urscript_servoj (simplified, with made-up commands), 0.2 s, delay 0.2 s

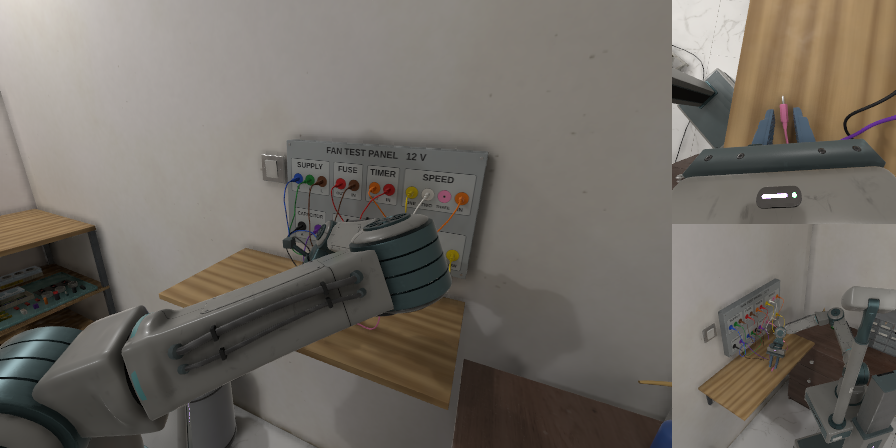R joints 15 73 73 102 -45 57 -73, 415 339 27, -39 32 -86, 63 78 0, 26. Torso joints 555. Base. Camera 212 -313 487, 42 84 -34, 90 -44 2
servoj([0.2555, 1.2665, 1.2743, 1.7831, -0.7796, 1.0028, -1.2680])
rq_move(194)
set_torso([0.555])
set_base([0.000, 0.000, 0.0000])

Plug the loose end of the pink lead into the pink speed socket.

servoj([0.2527, 1.2931, 1.2656, 1.7804, -0.8084, 0.9955, -1.2623])
set_base([0.000, 0.000, 0.0003])
